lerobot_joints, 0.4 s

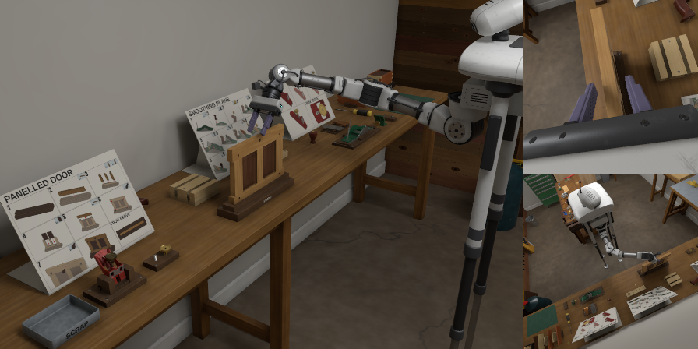R joints 10 98 -78 57 -63 73 -42, 859 350 270, 1 65 -76, 100 -2 0, 45. Torso joints 667. Base. Camera -194 1904 931, 51 -76 -41, -83 -55 0
{"j1.pos": 10.3, "j2.pos": 97.6, "j3.pos": -78.0, "j4.pos": 57.3, "j5.pos": -63.5, "j6.pos": 73.4, "j7.pos": -41.9, "grip.pos": 41, "t1.pos": 666.9, "forward.pos": 0.0, "left.pos": 0.0, "turn_left.pos": 0.0}

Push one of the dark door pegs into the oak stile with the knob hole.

{"j1.pos": 14.9, "j2.pos": 98.5, "j3.pos": -77.2, "j4.pos": 54.7, "j5.pos": -63.3, "j6.pos": 74.5, "j7.pos": -41.5, "grip.pos": 41, "t1.pos": 666.8, "forward.pos": 0.0, "left.pos": 0.0, "turn_left.pos": 0.0}
